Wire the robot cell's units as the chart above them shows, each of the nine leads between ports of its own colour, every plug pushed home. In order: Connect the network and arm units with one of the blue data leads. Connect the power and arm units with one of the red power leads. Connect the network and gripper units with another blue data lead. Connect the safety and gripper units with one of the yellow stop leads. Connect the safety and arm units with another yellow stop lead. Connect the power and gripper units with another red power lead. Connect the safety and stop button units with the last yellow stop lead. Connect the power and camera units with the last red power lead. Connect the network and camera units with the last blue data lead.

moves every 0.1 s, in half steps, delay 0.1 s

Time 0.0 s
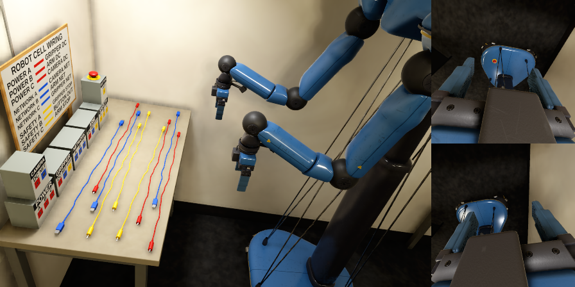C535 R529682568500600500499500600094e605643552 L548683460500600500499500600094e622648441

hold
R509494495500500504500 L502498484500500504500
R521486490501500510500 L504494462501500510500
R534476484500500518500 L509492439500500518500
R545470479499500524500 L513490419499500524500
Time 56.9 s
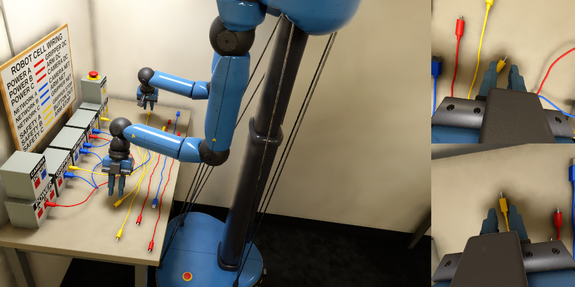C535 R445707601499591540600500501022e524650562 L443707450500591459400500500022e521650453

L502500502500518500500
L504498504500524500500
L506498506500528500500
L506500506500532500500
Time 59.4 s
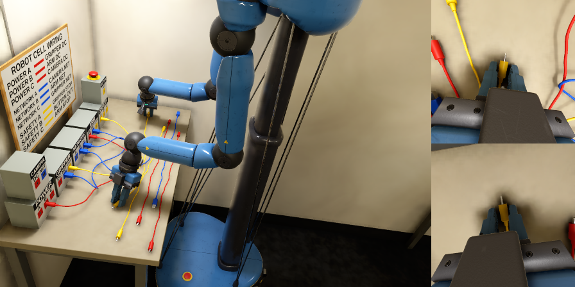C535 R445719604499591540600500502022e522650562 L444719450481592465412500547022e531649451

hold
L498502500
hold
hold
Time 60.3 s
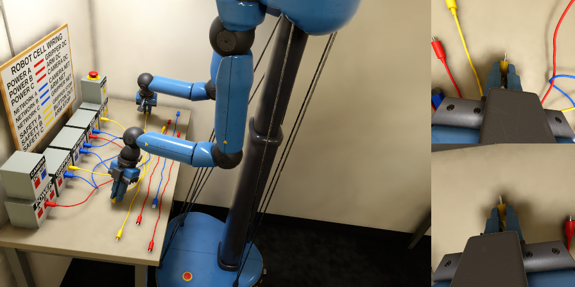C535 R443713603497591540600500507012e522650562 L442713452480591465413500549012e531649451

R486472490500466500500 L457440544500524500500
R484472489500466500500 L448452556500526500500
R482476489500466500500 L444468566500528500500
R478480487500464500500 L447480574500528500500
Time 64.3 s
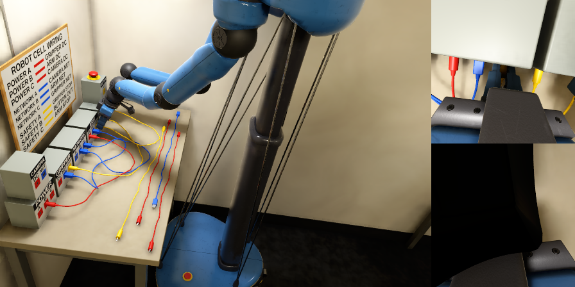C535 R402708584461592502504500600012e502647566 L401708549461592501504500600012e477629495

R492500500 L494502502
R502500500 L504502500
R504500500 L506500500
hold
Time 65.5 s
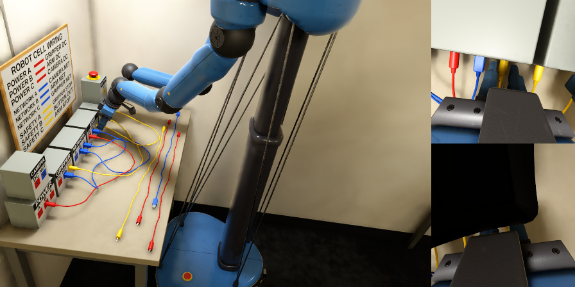C535 R403707584459591502505500600022e505648566 L402707549459591502504500600022e480631493

R530456501500518500500 L548446490500482500500
R536460501500528500500 L567444480500470500500
R544466500500532500500 L572462453498466500500
R552474502500534500500 L565482426498464500500
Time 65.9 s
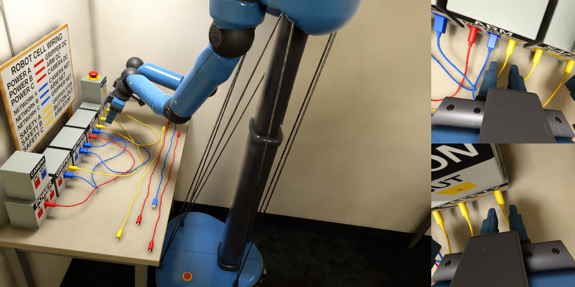C535 R410698585460591508520500598022e511649564 L413695545459591496488499599022e488638488

R554484502500536500500 L555496408500464500500
R554492502500536500500 L549504400500464500500
R556498502500536500500 L544506398498464500500
R558502502500534500500 L544506398498464500500
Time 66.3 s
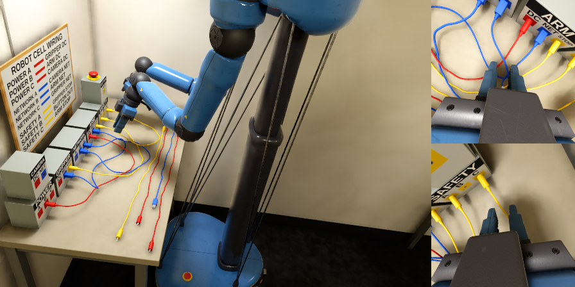C535 R423694585464591519546500589022e521650562 L426695525462591485462499593022e500645475

R560504504502534500500 L546506398498462500500
R560504504502536500500 L547506400498462500500
R558506504500536500500 L547506400500464500500
R558506504500534500500 L547506400500464498500
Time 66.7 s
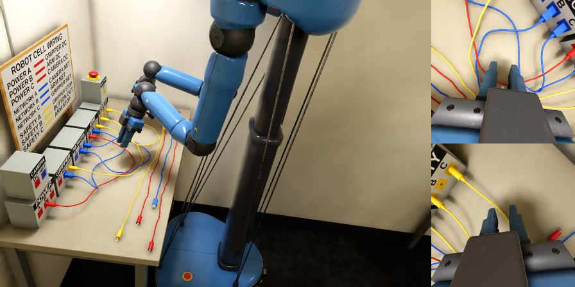C535 R436695586470591528569500573022e532649561 L436696503467591475438499578022e510649463

R560506502500534500500 L547506400498464498500
R558506502500534500500 L545504402498464500500
R560508502500534498500 L547504402498464500500
R560506502500536500500 L547506402498464500500
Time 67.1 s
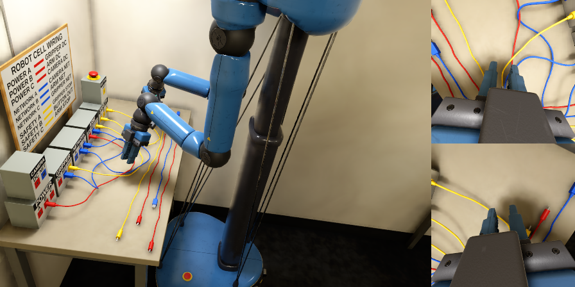C535 R449697586478591535585500552022e541648561 L446697481476591467419500558022e521650452

R560508502500536500500 L547506402498464500500
R558508502500534500500 L547504402500464500500
R558512504500534498500 L547506404500464500500
R556518506500536498500 L547508406498466500500
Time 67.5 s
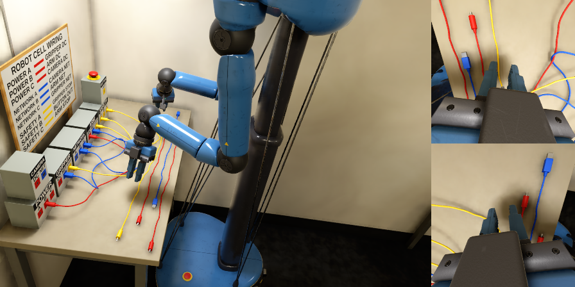C535 R463698587488591540596501527022e549646561 L457698459486592463406500534022e535648445

R546528508500534500500 L541518411498468500500
R532534511500530500500 L535528419498468500500
R518530511500524500500 L522536445498474500500
R506524510500518500500 L507540470498482500500
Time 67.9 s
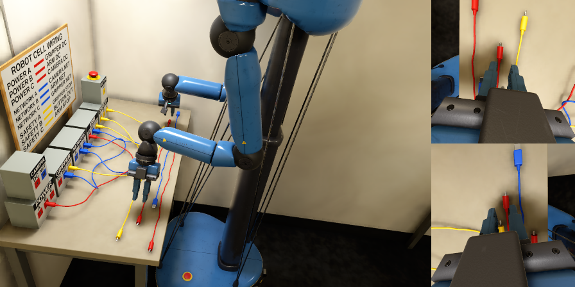C535 R472705589499591541600500502022e552645560 L466703440496592460400500509022e546645448

R500514506 L500526486
R498504502500502500500 L498508496500498500500
hold
hold
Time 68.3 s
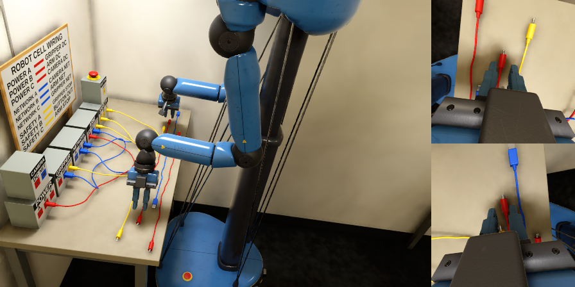C535 R472707590501591541600500496022e551645560 L466708438499591460400500503022e546645450

hold
hold
R500518504 L500518496500498500500
R500536506500500498500 L500536492500496500500
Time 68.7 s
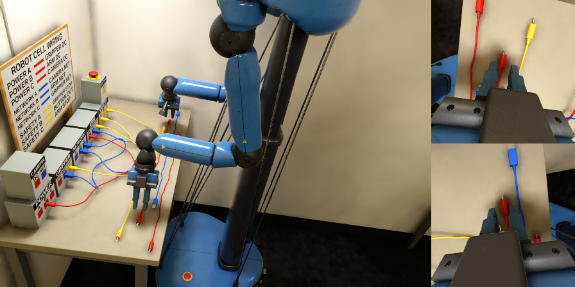C535 R472708590501591541600501496022e551645560 L466708438499591460400500503022e546645450

R500540508 L500540490
R502538508 L500536490
R502530506 L502530492
R502522504 L502522496
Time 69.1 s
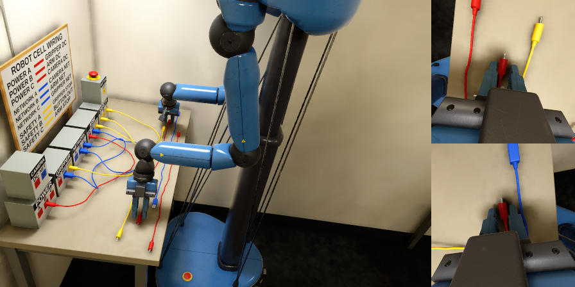C535 R473717592502591541600499496022e549646559 L466717435500591459400500502022e544646451

L500510498
R500502500
hold
R500502500498500500478 L500502500498498500478
hold
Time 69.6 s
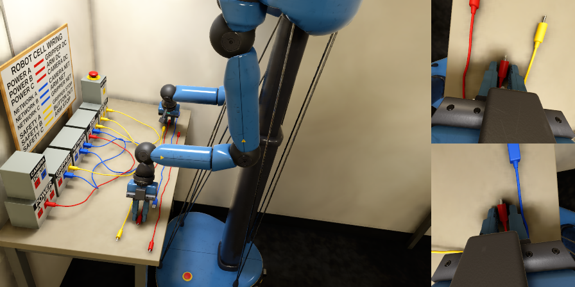C535 R473719592502591541600500496022e549646559 L466719435499591460400500502022e544646452

hold
hold
hold
hold
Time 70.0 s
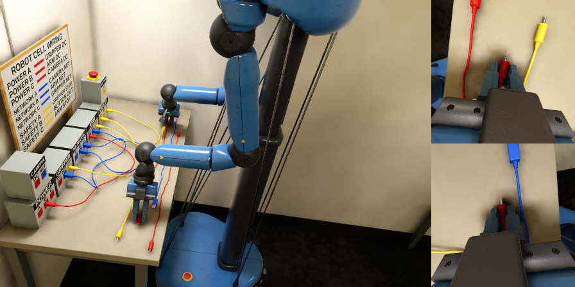C535 R473719592501591540600500496013e549646558 L467719435500591459400500501013e544646452

hold
hold
R486482496500498500500 L488486502500502502500
R470460491500494500500 L476468507500504502500
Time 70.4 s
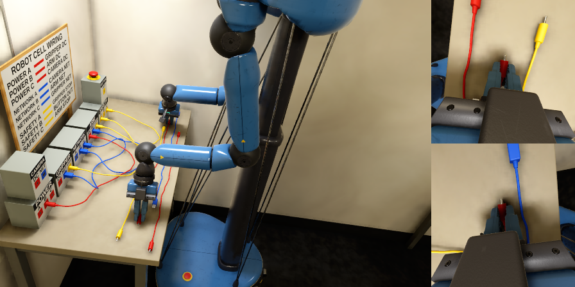C535 R473718592502591540600500496012e549646558 L466718435499591459400500501012e544646452

R453442484500486502500 L472462509500512500500
R439436474500478504500 L472464509500522498500
R429444462500474506500 L470466507500528500500
R420456453498472506500 L468468505500530500500
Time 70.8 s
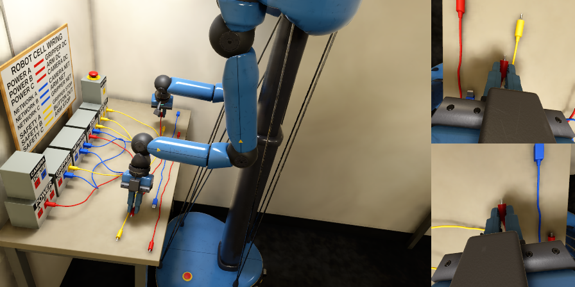C535 R461706587494591540600502509012e545647561 L460710437494591459401500514012e542646451

R418470447498470506500 L464470505500530500500
R416482441498470508500 L460474503500530500500
R418488435496472506500 L458478503500530500500
R422488431496472506500 L458480501500530500500
